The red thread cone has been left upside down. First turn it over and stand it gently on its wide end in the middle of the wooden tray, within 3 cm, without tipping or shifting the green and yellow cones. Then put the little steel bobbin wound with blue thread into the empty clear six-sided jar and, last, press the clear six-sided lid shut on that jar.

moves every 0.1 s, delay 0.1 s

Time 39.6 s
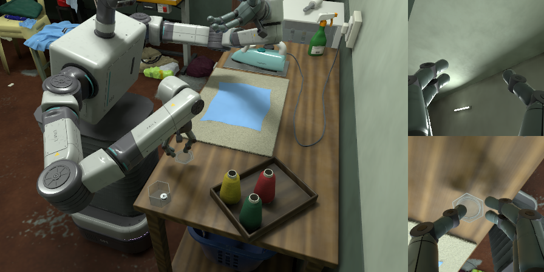C542 R479681436500600500402500478025t500478646i512520646m488520646e419642367 L515569446440473425562425477079t500549645i512452647m488453647e515638560

Rt500505500i500496500m500495500
Rt500505500i500496500m500495500
Rt500505500i500496500m500495500
Rt500505500i500496500m500495500
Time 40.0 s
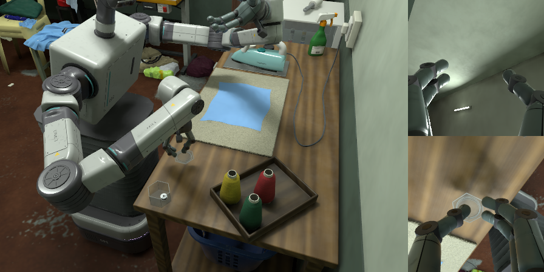C542 R479681436500600500402500478014t500484646i512516646m488515647e419642367 L515569446440473425562425477079t500549645i512452647m488453647e515638560

Rt500505500i500495500m500495500
Rt500505500i500495500m500495500
Rt500505500i500495500m500495500
R500499502t500496500i500502500m500503500
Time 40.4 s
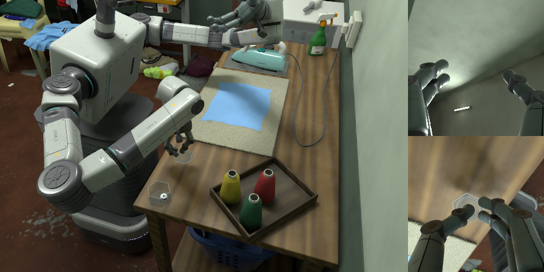C542 R479681436500600500402500478003t500490646i512511646m488509647e419642367 L515569446440473425562425477079t500549645i512452647m488453647e515638560

R501503506t500489500i500509500m500510500
R503508510t500483500i500515500m500516500
R504512515t500482500i500518500m500519500
R504514517t500482500i500519500m500519500
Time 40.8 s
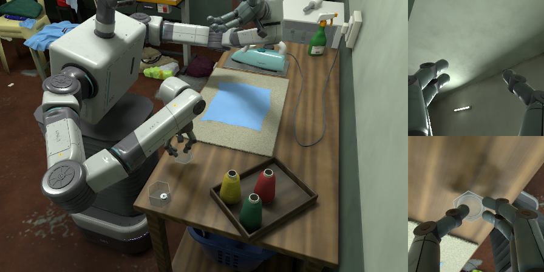C542 R480683438500600500402500478024t500479646i512519646m488519647e421643367 L515569446440473425562425477079t500549645i512452647m488453647e515638560

R504513516t500482500i500519500m500519500
R503509512t500483500i500518500m500518500
R502505507i500512500
R500501503
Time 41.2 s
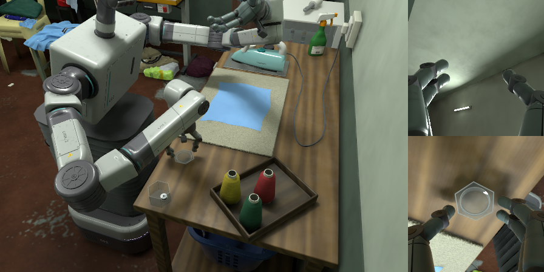C542 R482689444500600500402500478067t500458646i512541647m488541647e426646370 L515569446440473425562425477079t500549645i512452647m488453647e515638560

hold
hold
R499503501
R499508501
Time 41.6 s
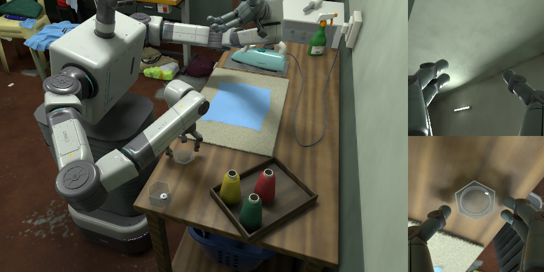C542 R482689444500600500402500478074t500454646i512545647m488545647e426646370 L515569446440473425562425477079t500549645i512452647m488453647e515638560

R499510501499500500500
R500508501
R500506501
R499504501
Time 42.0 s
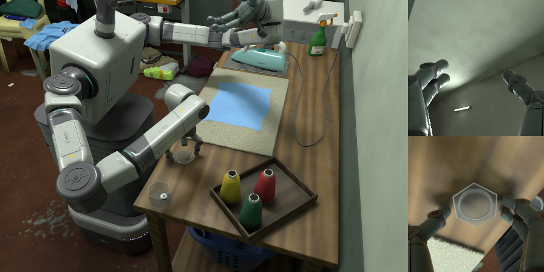C542 R482693444500600499402500478074t500454646i512545647m488545647e426648370 L515569446440473425562425477079t500549645i512452647m488453647e515638560

R499502500
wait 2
R499499501
Rt500502500i500497500m500497500
Rt500504500i500495500m500495500
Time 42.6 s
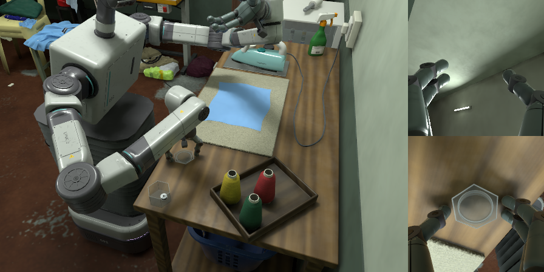C542 R482694444500600500402499478074t500454646i512545647m488545647e426648370 L515569446440473425562425477079t500549645i512452647m488453647e515638560

Rt500504500
Rt500504500i500495500m500495500
Rt500504500i500495500m500495500
Rt500504500i500495500m500495500
Rt500505500i500495500m500495500
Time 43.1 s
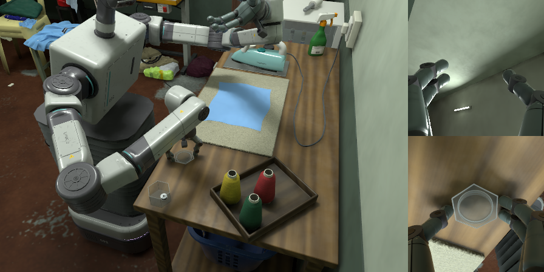C542 R482694444500600500402500478065t500458646i512539647m488541647e426648370 L515569446440473425562425477079t500549645i512452647m488453647e515638560

Rt500500499i500499500m500495500
Rt500502500i500499500m500499500
Rt500505499i500497499m500497499
Rm500498500
Ri500496500m500497500
hold
Rm500496500
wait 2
R499497501
R499494501
R499488501
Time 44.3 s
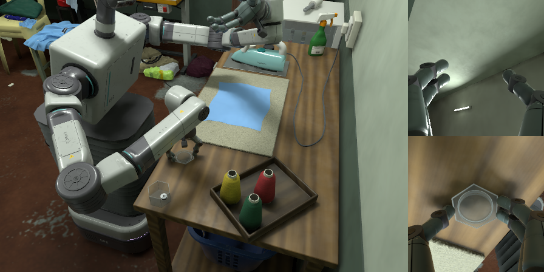C542 R482694444500600499402499478061t500460645i512538647m488538647e426648370 L515569446440473425562425477079t500549645i512452647m488453647e515638560

R499483499
R496482489
R491483478
R486485466
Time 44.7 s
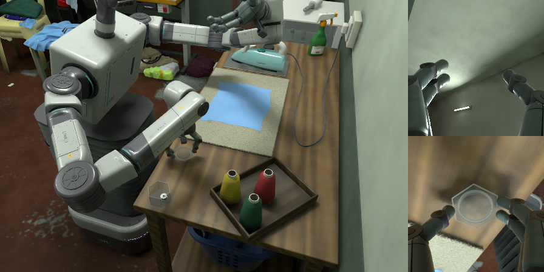C542 R482689442500600500402500478061t500460645i512538647m488538647e425646369 L515569446440473425562425477079t500549645i512452647m488453647e515638560

R484486460500499500500
R482487454
R482486454
R482486454
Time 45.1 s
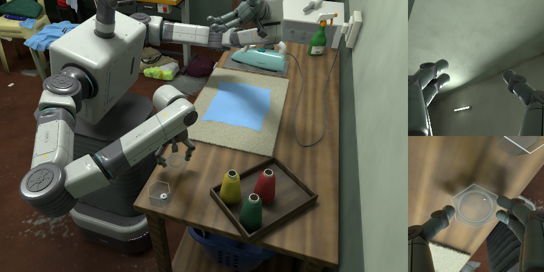C542 R476683426500600500403500478061t500460645i512538647m488538647e407642364 L515569446440473425562425477079t500549645i512452647m488453647e515638560

R483486454
R485488459500499500500
R486490464
R489498475
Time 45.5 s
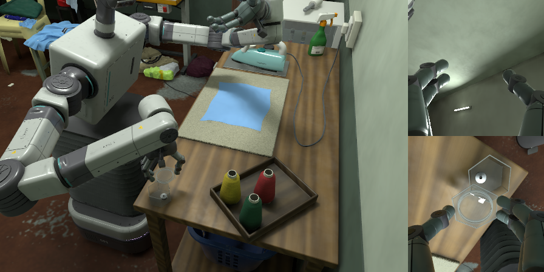C542 R469679407500600500403500477061t500460645i512538647m488538647e388636362 L515569446440473425562425477079t500549645i512452647m488453647e515638560

R494505486499500500500
R497505494
hold
hold
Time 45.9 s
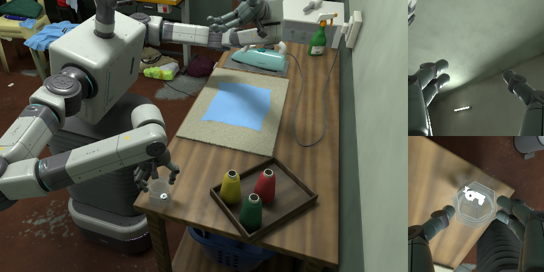C542 R466680399500600500403500476061t500460645i512538647m488538647e380634362 L515569446440473425562425477079t500549645i512452647m488453647e515638560

hold
R499502501
R499505501500501500500
R499507501
R499506501
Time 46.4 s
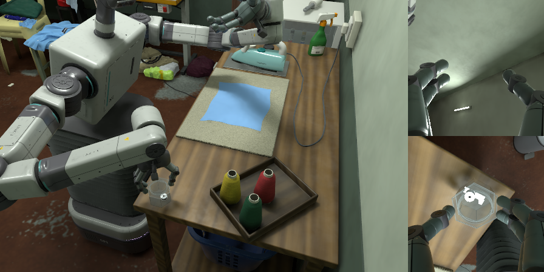C542 R466681399500600500403500477061t500460645i512538647m488538647e380634362 L515569446440473425562425477079t500549645i512452647m488453647e515638560

R499504501
R499503501
hold
hold
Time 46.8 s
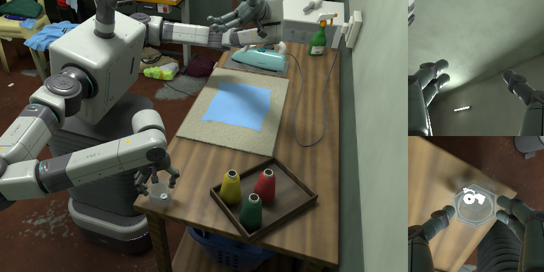C542 R466684399500600500403500477061t500460645i512538647m488538647e380634362 L515569446440473425562425477079t500549645i512452647m488453647e515638560

hold
Rt500502500i500498500m500498500
Rt500499500i500499500m500499500
Ri500501500m500501500
Rt500499500i500502500m500502500
Rt500498500i500503500m500503500
Rt500497500i500504500m500504500
Rt500497500
Ri500503500m500503500
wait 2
R500494502
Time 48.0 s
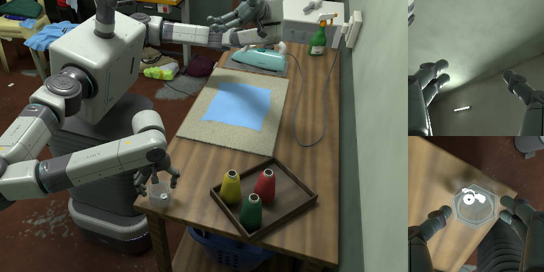C542 R466684399500600500403500477071t500455645i512543647m488543647e379634362 L515569446440473425562425477079t500549645i512452647m488453647e515638560

R500487502
R501485502
R500490501
hold
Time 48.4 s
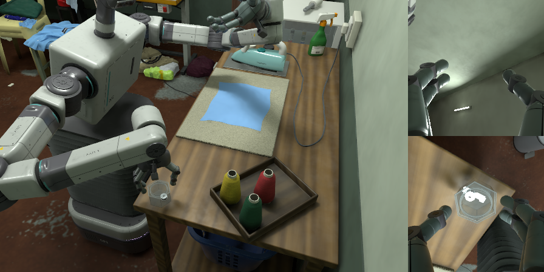C542 R466680399500600500403500477071t500455645i512543647m488543647e380634362 L515569446440473425562425477079t500549645i512452647m488453647e515638560

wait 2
Rt500506500i500495500m500494500
Rt500511500i500489500m500489500
Rt500512500i500488500m500488500
Rt500512500i500488500m500488500
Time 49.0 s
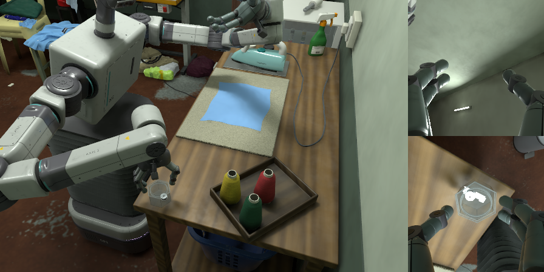C542 R466680399500600500403500477062t500460645i512539647m488539647e380634362 L515569446440473425562425477079t500549645i512452647m488453647e515638560

Rt500502500i500498500m500498500
Rt500511497i500492498m500492498
Rt500504500i500495500m500496500
Rt500506499i500495499m500495499
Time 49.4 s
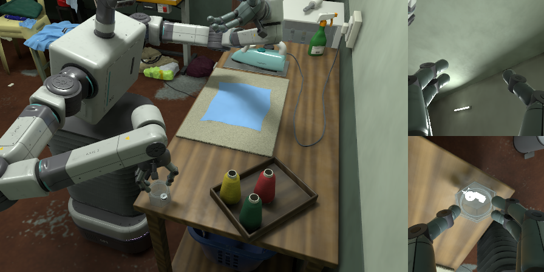C542 R466680399500600500403500477043t500469645i512530647m488530646e380634362 L515569446440473425562425477079t500549645i512452647m488453647e515638560

Rt500513497i500488498m500489498
Rt500501500i500498500m500499500
R499500501t500508498i500493499m500494499
R499504501t500493503i500505502m500504502
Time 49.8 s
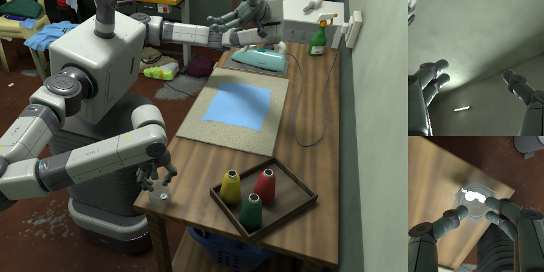C542 R466680399500600500403500477023t500481643i512520645m488521645e380634362 L515569446440473425562425477079t500549645i512452647m488453647e515638560

R499507501i500504501
R500509501i500505501m500504501
R500509501
R499514501i500503501m500503501
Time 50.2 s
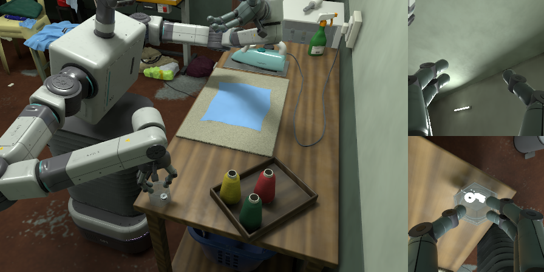C542 R466682399500600500403500477029t500477645i512523646m488523646e380634362 L515569446440473425562425477079t500549645i512452647m488453647e515638560

R499517501t500495501i500503501
R499519501i500504501
R499520501t500494502i500504502m500503502
Ri500505503m500504503
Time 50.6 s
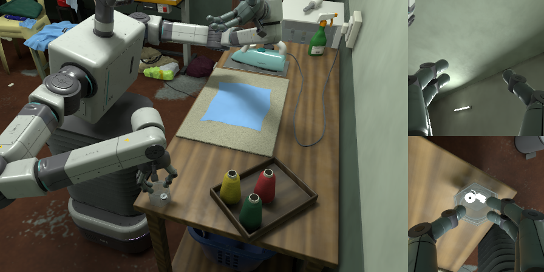C542 R466682399501600499403501477030t500477644i512523645m488523645e380634362 L514569446440473425562425477079t500549645i512452647m488453647e515638559

R499520501t500498501i500502502m500502502
Rt500502500i500499501m500499501 L499498499
Rt500506499i500496500m500496500
R499515501t500505500i500497501m500497501
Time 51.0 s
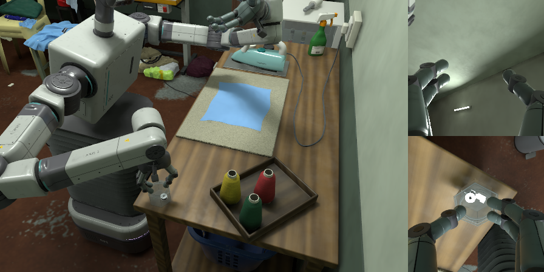C542 R466682399501600499403501477030t500477643i512524644m488524644e380635362 L515569446440472425562425477079t500549645i512452647m488453647e515639559

R499507501t500501501i500499501m500499501
R499500501t500497502i500502502m500501502
R498494501t500495502i500503502m500502502
R498491501t500494502m500502502
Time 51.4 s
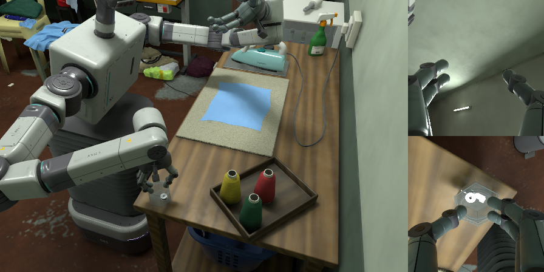C542 R467682399500600500403500477030t500477644i512524645m488524645e381635362 L515569445440473425562425477079t500549645i512452647m488453647e515639559

Rt500495501m500502501
Rt500498500 L498498504
hold
R500498501
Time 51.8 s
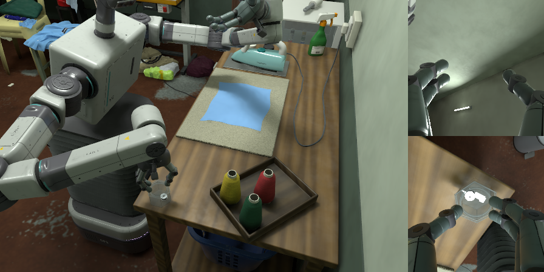C542 R466680399500600500403500477038t500472645i512526647m488527647e380635362 L514568446439473425562425477079t500549645i512452647m488453647e515638560

Rt500495500i500506500m500506500
Rt500489500i500511500m500511500
Rt500484500i500516500m500516500
Rt500487500i500514500m500513500
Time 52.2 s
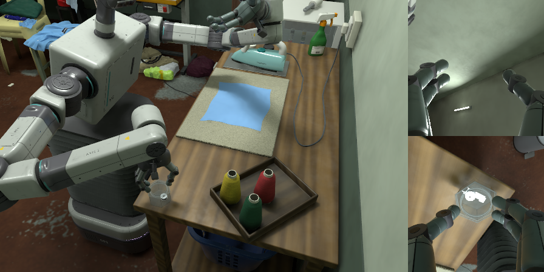C542 R466680399500600500403500477051t500465645i512533647m488533647e380635362 L515569446440473425562425477079t500549645i512452647m488453647e515638560

hold
hold
hold
hold
R499502501
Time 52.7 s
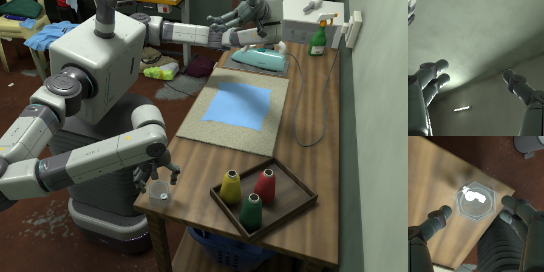C542 R466680399500600500403500477072t500455645i512544647m488544647e380634362 L515569446440473425562425477079t500549645i512452647m488453647e515638560

R500507501
R500509501
R500509501
R499506501
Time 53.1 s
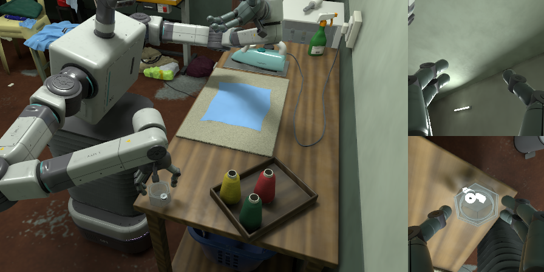C542 R467683399500600500403500477072t500455645i512545647m488544647e380635362 L515569446440473425562425477079t500549645i512452647m488453647e515638560

hold
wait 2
Rt500505500i500495500m500495500
hold
Rt500505500
